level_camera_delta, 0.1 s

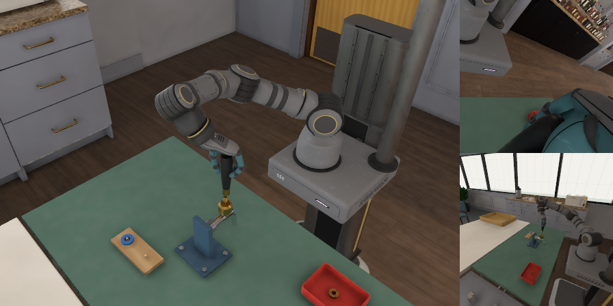R -5 656 724, 1 100 0, 99 -1 -16, 20, tips 13 21 104, 20 54 106, 5 52 105. Base. Camera 899, 0 64 77, 100 0 0

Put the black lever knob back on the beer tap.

R497509503500498501485t502519494i498488496m500491496 B500500500
